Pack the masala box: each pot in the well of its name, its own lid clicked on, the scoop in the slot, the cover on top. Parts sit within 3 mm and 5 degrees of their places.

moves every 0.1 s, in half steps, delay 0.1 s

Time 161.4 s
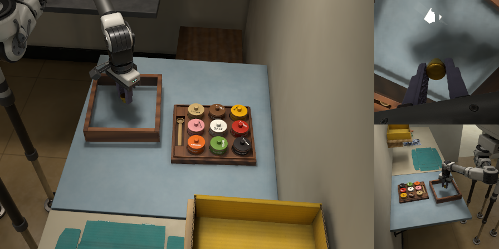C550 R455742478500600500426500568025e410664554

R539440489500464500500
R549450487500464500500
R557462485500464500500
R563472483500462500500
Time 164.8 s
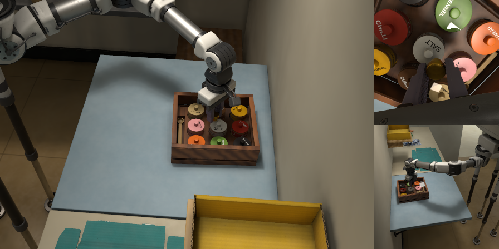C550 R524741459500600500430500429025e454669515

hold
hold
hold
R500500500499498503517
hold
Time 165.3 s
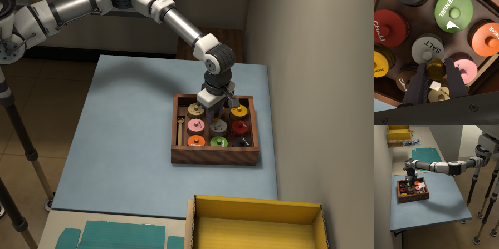C550 R524742459501600500430501429025e454669515

hold
hold
hold
hold
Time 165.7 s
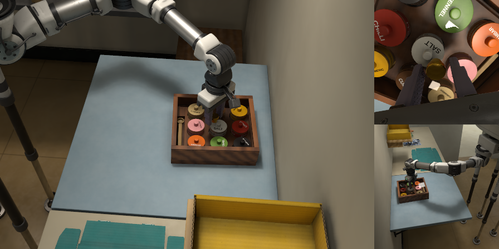C550 R524742459500600500430500428042e454669514

R500488500
R500464500
R501436502
R501412502
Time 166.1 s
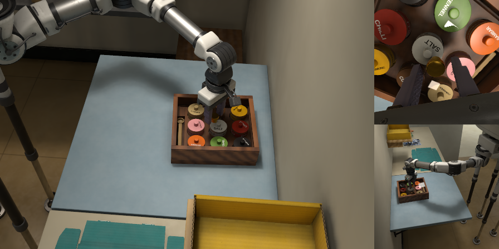C550 R524739458499600500430500428042e454668514

R501408502
R500418500
R500440500
R502460499
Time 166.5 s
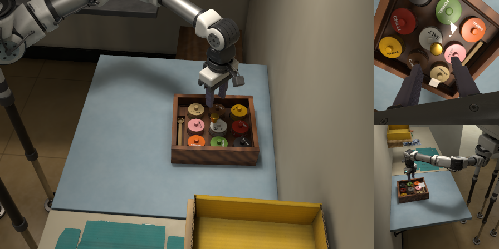C550 R524721459500600500430500428042e452659514

R502480499
R500492500
hold
hold
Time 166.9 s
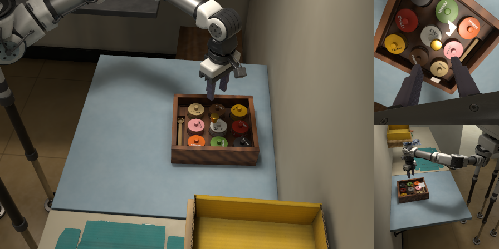C550 R524715459500600500430499428042e452657513

hold
hold
hold
hold
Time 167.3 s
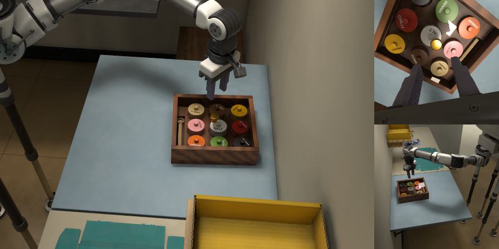C550 R524715459499600500430499428042e452657513

hold
hold
hold
hold
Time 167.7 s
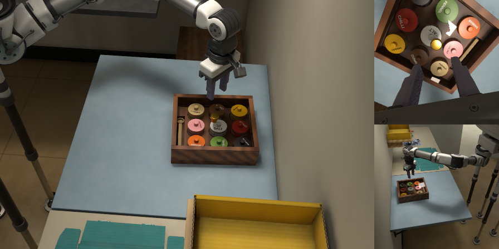C550 R524715459499600500430499428042e452657513

done
